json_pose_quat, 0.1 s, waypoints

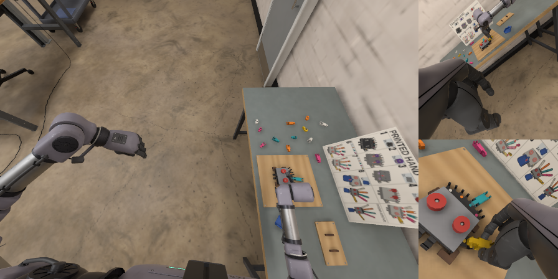R 306 -420 38, -9 17 -98, 26 -95 -19, 5, tips 14 31 124, 21 58 125, 5 45 63, -12 43 56, -28 41 50. L 350 310 299, 0 0 -100, -8 100 0, 19, tips 15 -23 124, 23 -70 125, 5 -43 74, -11 -40 66, -27 -38 59. Base. Camera 218 6 843, 39 4 -92, 11 -99 0
{"right": {"position": [0.306, -0.420, 0.038], "rotation": [0.092, -0.986, -0.135, 0.035], "gripper": 0.005, "thumb": [0.014, 0.031, 0.124], "index": [0.021, 0.058, 0.125], "middle": [0.005, 0.045, 0.063], "ring": [-0.012, 0.043, 0.056], "little": [-0.028, 0.041, 0.050]}, "left": {"position": [0.350, 0.310, 0.299], "rotation": [0.002, 0.042, -0.999, 0.000], "gripper": 0.019, "thumb": [0.015, -0.023, 0.124], "index": [0.023, -0.070, 0.125], "middle": [0.005, -0.043, 0.074], "ring": [-0.011, -0.040, 0.066], "little": [-0.027, -0.038, 0.059]}, "base": [0.000, 0.000, 0.000]}

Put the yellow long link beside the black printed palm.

{"right": {"position": [0.304, -0.416, 0.031], "rotation": [0.010, -0.991, -0.136, 0.003], "gripper": 0.000, "thumb": [0.018, 0.045, 0.120], "index": [0.020, 0.045, 0.120], "middle": [0.005, 0.044, 0.063], "little": [-0.027, 0.040, 0.051]}, "left": {"position": [0.350, 0.311, 0.299], "rotation": [0.000, 0.047, -0.999, 0.002], "gripper": 0.020, "thumb": [0.015, -0.022, 0.124], "index": [0.023, -0.071, 0.125], "ring": [-0.011, -0.040, 0.065]}, "base": [0.000, -0.001, 0.000]}
